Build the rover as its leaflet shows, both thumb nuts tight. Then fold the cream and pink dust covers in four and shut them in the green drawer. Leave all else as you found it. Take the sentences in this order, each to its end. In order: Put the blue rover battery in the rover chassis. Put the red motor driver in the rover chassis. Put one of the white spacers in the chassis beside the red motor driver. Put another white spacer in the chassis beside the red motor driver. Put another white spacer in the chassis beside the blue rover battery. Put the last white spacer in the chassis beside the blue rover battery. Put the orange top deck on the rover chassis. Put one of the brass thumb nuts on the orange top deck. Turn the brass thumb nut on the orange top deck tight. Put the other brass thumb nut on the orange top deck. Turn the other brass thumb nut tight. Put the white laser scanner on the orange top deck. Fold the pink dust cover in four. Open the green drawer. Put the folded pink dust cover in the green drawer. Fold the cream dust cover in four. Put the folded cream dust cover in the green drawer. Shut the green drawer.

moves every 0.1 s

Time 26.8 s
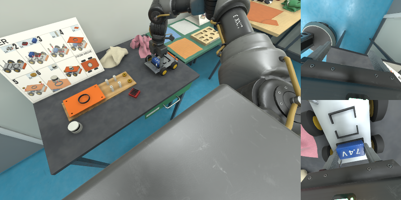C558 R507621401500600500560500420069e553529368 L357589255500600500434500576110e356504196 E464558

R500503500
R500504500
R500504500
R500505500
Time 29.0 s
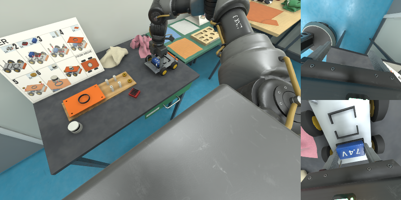C558 R507622401500600500560500420069e553529368 L357589255500600500434500576110e356504196 E464558

R500506500
R500508500
R500510500
R500511499
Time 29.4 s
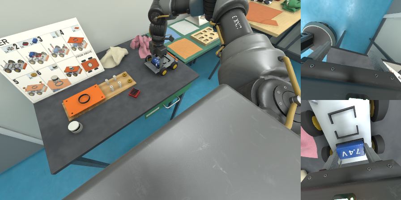C558 R507622402500600500560500420069e553530369 L357589255500600500434500576110e355504196 E464558

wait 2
R500510499
R500508500
R500505500
R500502499
R500499499
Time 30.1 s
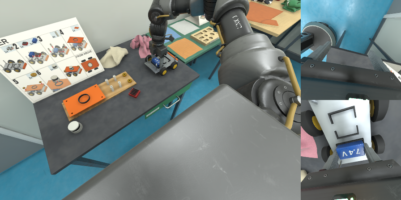C558 R507622401500600500560500420069e553529368 L357589255500600500434500576110e356504196 E464558

R500498499
R500497500
hold
hold
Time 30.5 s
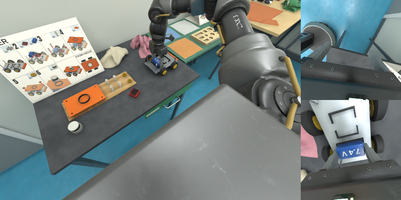C558 R507621401500600500560500420069e554529368 L357589255500600500434500576110e356504196 E464558

L500500500
R500500500
hold
R500501500
hold
R500502500
